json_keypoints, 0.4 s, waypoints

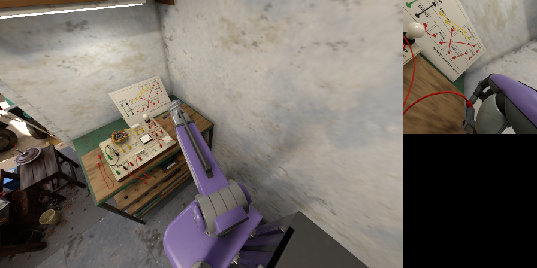R 699 -263 1030, 15 -38 -92, 94 -25 25, 0, tips 17 38 103, 20 59 104, 7 33 70, -8 29 64, -17 31 56. Base. Head -42 50. Camera 13 119 1673, 48 -43 -76, -67 -74 0
{"arm": {"points": [681.9, -217.8, 1139.7, 690.0, -260.4, 1027.4, 708.7, -265.4, 1032.4], "thumb": [17.0, 38.0, 103.0], "index": [19.6, 58.9, 103.6], "middle": [6.7, 32.6, 69.8], "ring": [-7.6, 28.9, 63.8], "little": [-17.0, 30.7, 56.1]}, "base": [0.0, 0.0, 0.000], "head": [-0.734, 0.866]}

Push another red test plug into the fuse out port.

{"arm": {"points": [694.6, -174.6, 1193.6, 718.3, -167.8, 1075.7, 737.9, -169.3, 1081.3], "thumb": [19.2, 51.1, 96.1], "index": [21.5, 46.8, 96.6], "middle": [6.6, 32.7, 69.7], "ring": [-7.8, 29.1, 62.7], "little": [-16.3, 30.7, 56.4]}, "base": [0.0, -0.2, 0.000]}
